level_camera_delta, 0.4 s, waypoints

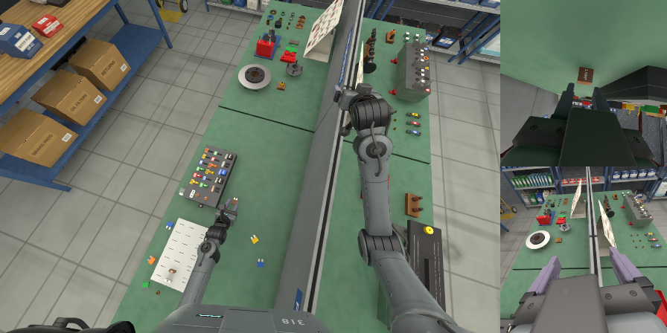R 343 463 450, 23 49 84, 97 -9 -22, 94. L -90 922 152, 24 64 73, -95 0 31, 36. Base. Camera 974, 0 93 36, 100 0 0

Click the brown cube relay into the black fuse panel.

R500500500 L501534500 B500500500
